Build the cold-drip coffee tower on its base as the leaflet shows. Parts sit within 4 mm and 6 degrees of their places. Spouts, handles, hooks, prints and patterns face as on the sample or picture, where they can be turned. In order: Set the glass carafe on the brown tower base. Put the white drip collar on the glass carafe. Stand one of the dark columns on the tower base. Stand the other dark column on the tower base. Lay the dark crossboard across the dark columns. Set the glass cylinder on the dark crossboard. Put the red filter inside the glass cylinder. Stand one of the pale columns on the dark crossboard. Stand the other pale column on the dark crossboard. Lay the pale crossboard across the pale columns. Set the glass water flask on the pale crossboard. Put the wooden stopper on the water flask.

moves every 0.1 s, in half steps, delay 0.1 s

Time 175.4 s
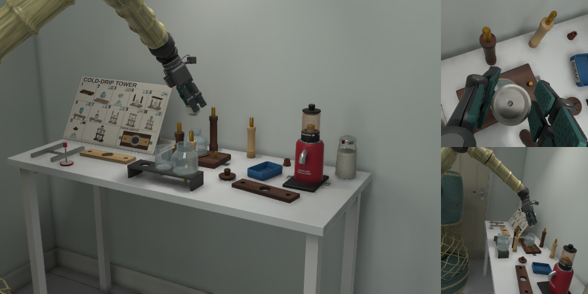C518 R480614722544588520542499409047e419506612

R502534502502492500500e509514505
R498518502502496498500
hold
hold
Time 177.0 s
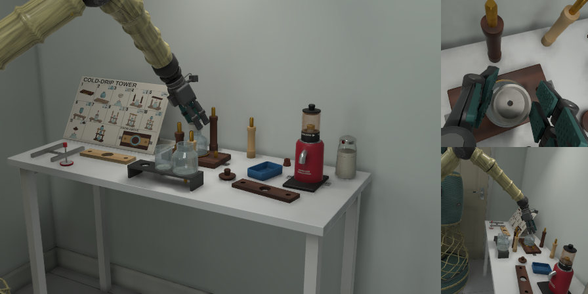C518 R480626723543587523547500412072e421510615

R500500500
hold
hold
hold
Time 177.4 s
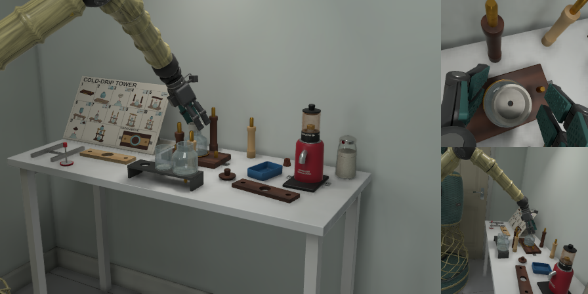C518 R480627723543587523547500412073e421510615

R488480496
R479458489
R469440479500498500500
R464436470500496500464
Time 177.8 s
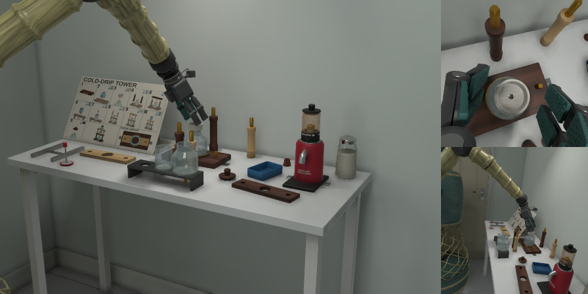C518 R476619721543587524548500412074e419505610

R463446452500494500500
R462460431500492500500
R462470419500492500500
R465476416500492498500
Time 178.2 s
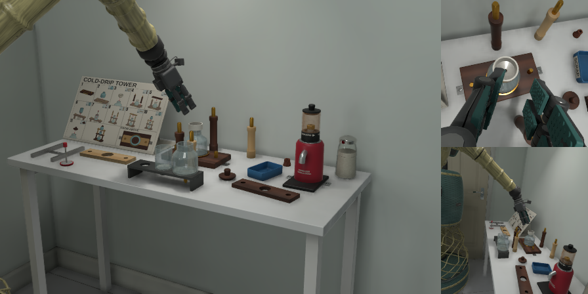C518 R468609707542587527553500415037e414495593

R468480422500492500500
R472486431500494500500e480478430
R486506449498496500500
R499524469498496500500
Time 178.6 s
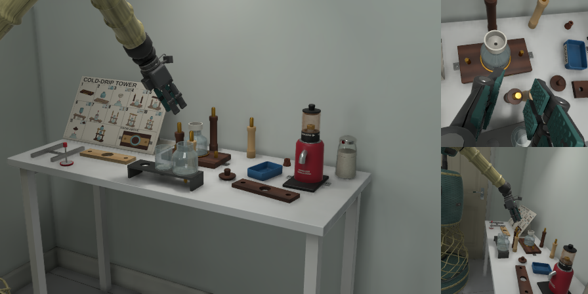C518 R462606692542586529557500418037e410491579

R508530489
R508524499500498500500
R504510503
hold
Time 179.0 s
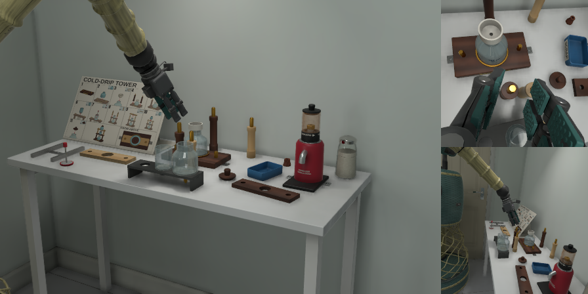C518 R464611691542586530558500419037e412493579

hold
hold
R507518507
R516534515
R518538517
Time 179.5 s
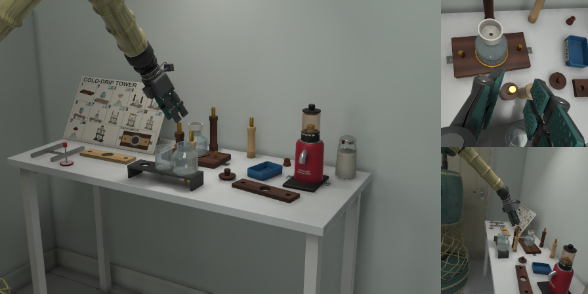C518 R465614692542586530558500419037e414495581

R516532513
R511524508502500500500
R509518505
hold
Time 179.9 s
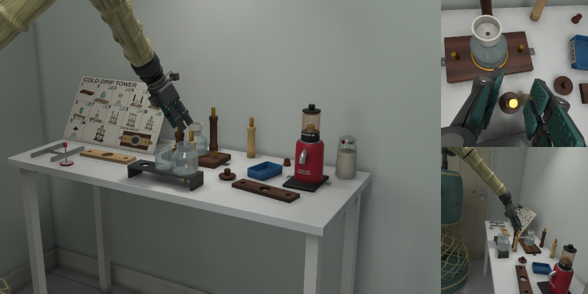C518 R468620694541586530558501419037e417498585

R500502502
hold
hold
R500500500500500500463
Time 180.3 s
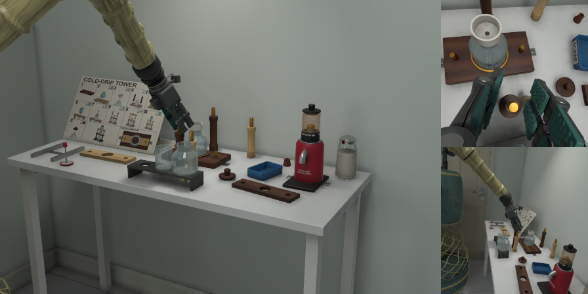C518 R469621695541586530558501419037e417498585

hold
hold
hold
hold
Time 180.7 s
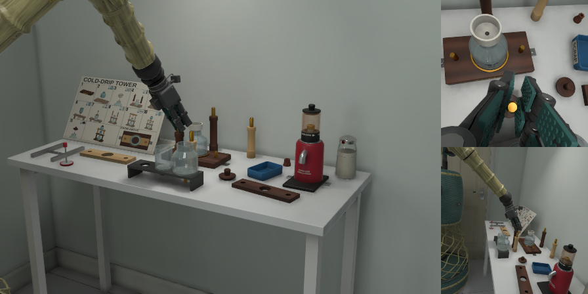C518 R469621695541586530558501419013e417498585

hold
R500496500
R500476500
R505452505
R526438518
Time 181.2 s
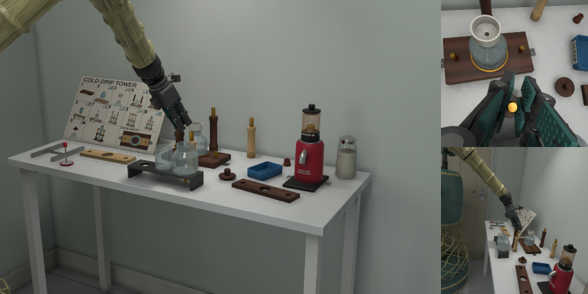C518 R469618695541586530558501419013e416497583

R547438534
R570448547
R579460553500500500500
R581466555
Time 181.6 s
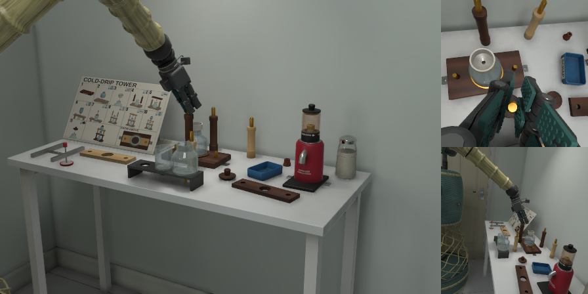C518 R481606703541586530558501419013e420502586

R575474550500500498500
R561496540
R542518529
R524528516
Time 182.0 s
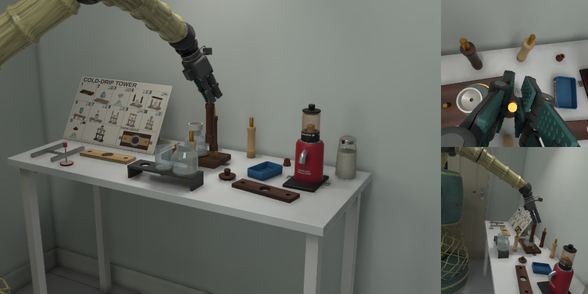C518 R496603713541586530558500419013e425510595

R507526507
R500514502
R498502500
hold
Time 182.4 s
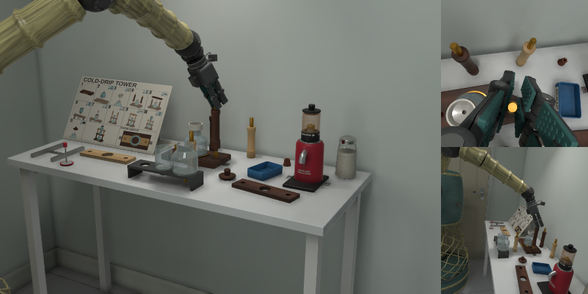C518 R498607714541586530558500419013e426512596

hold
R500506500
R500514500
R500518500
R500516500
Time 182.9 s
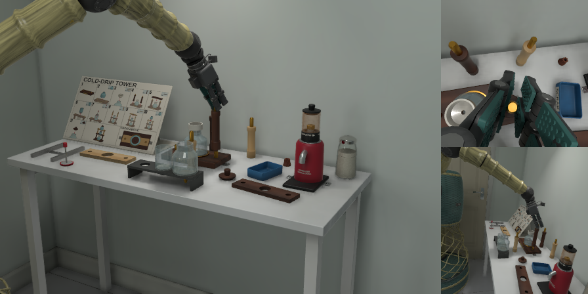C518 R498610714541586530558500419013e427513597

R500518502
R500522502
R500526500
R498530500
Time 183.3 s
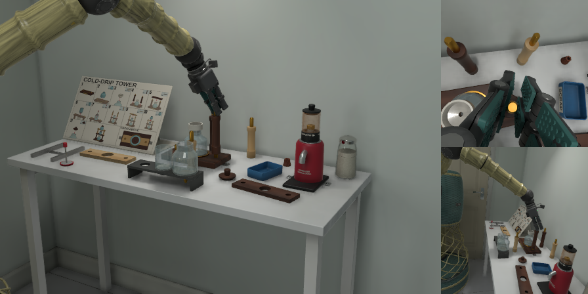C518 R498614715541586530558501419013e428514598

R498532500
R500530500e500504514
R500538500
R500546500
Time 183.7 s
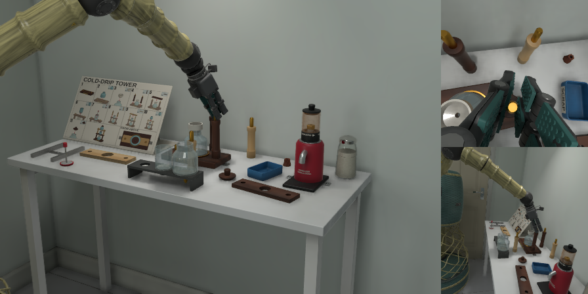C518 R498616714542585531558500419013e427514599

hold
R502548500
hold
hold
R502532500
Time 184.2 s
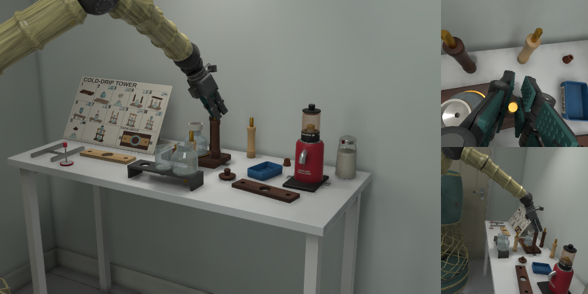C518 R498616714542585530558500419013e427514600

R502518500
R502508500
R500502500
R500500500
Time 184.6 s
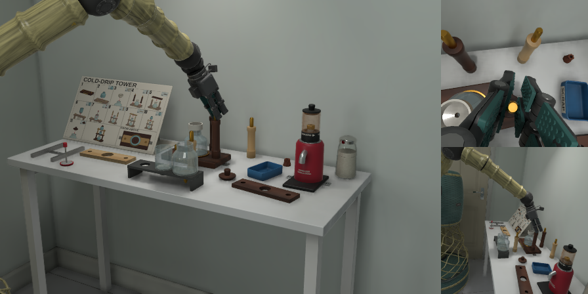C518 R498616714541586530558500419013e427514599

R500500500500500500510
R500500500500500500506
hold
hold
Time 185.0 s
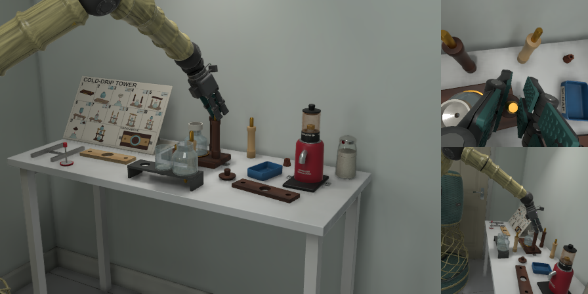C518 R498616714541586530558500419019e427514599

hold
hold
R487478494
R476454488500500500519
R466436497500498498500
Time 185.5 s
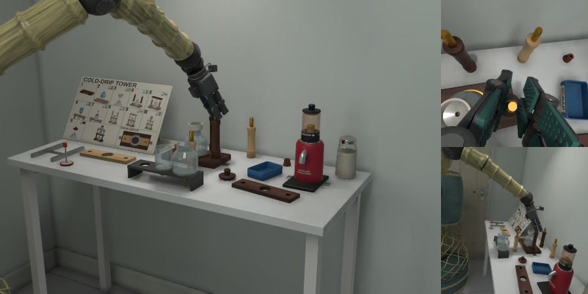C518 R497613713541586530558500419019e426511596

R461436518500494498500
R469462558500492500500
R482492590500492500500
R490512602500492498500
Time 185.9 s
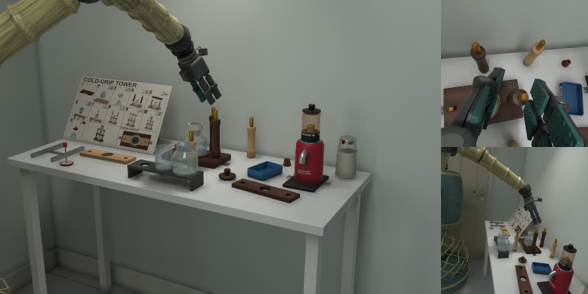C518 R489602721541585532562500422038e424509602

R491516594502492498500
R499522573502494498500
R510532550502496498500
R513532532502496498500
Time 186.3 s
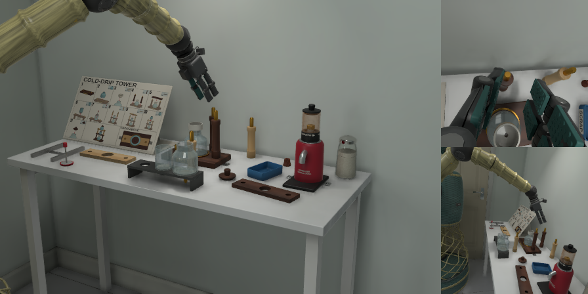C518 R489607739540585535566500425038e425516615

R509524518
R503510505
R502502500
hold
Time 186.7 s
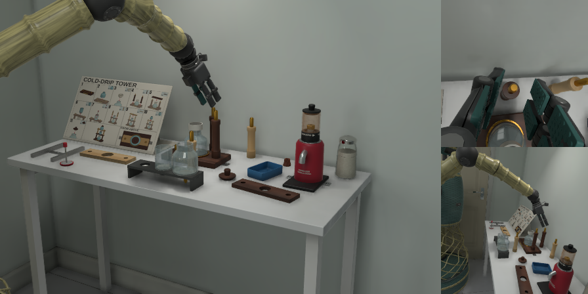C518 R491611743540584536567500426038e426519618

R500500500
R502502502
R509516507
R516530515e505522521
R518538517e507526523
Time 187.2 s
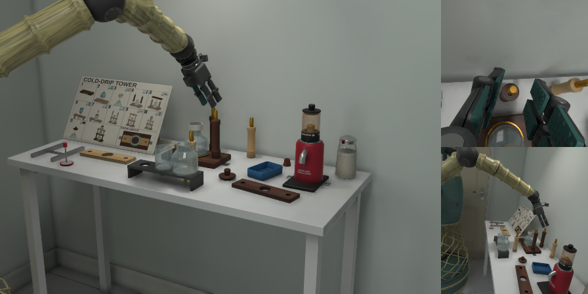C518 R492614744540584536567500426038e427522620

R516534517e507528519
R510526512e504520515
R507518507e502514510
R504508503e501506504
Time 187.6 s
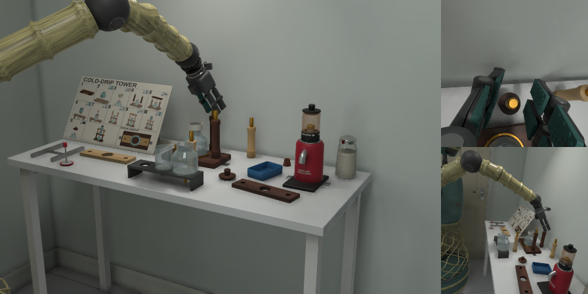C518 R495621747540585536567500426038e428527624

Re500500502
hold
hold
R500500502500498500462
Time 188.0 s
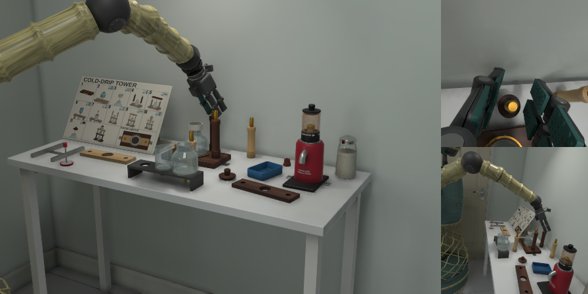C518 R495621747540584536567500426038e428527624

hold
hold
hold
R500496500
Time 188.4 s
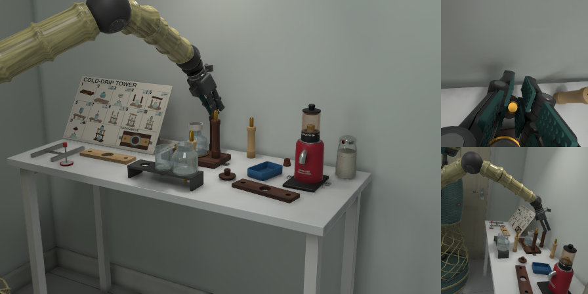C518 R496621747540584536567500426013e428527624

R500478500
R496454497
R485430494
R469418489500498500500
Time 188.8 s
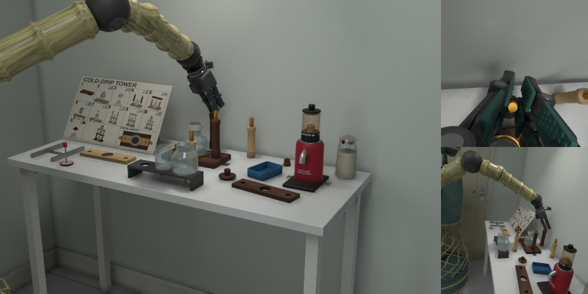C518 R495615747540584536567500426013e427523621

R447426480500496500500
R427440473500496500500
R414454466e466430458
R410468466500498502500e463434462
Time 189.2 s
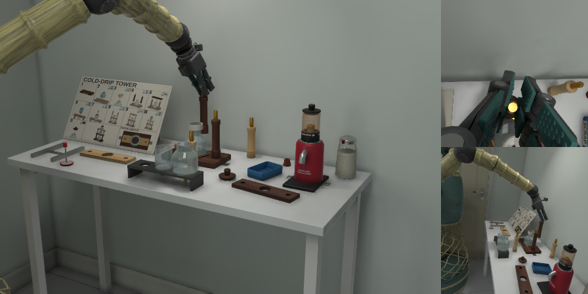C518 R482600742539584538569500428013e421509612

R414490466498496502500
R426514470
R450536480500498500500
R473548490500498500500
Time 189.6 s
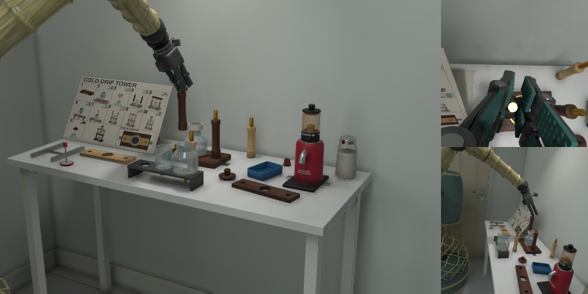C518 R465599735538584538571500429013e415500607

R488542496
R496530499498498502500
R498514500
R498504500500500500500
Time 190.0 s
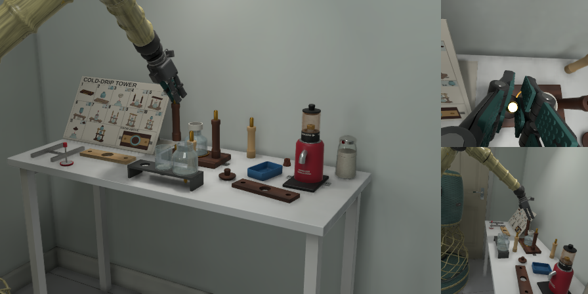C518 R463607734537585538572500430013e416501609

hold
hold
R500506500
R502514502
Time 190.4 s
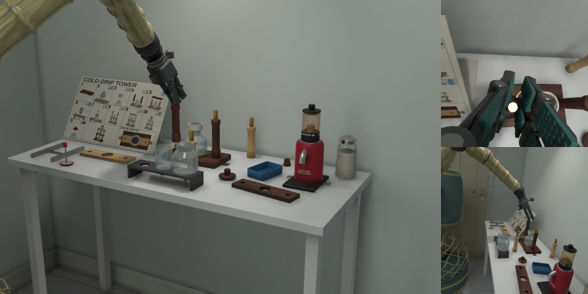C518 R463608734538584538571500430013e416501609

R500516502
R500516500
R498518500502500500500
R500522500
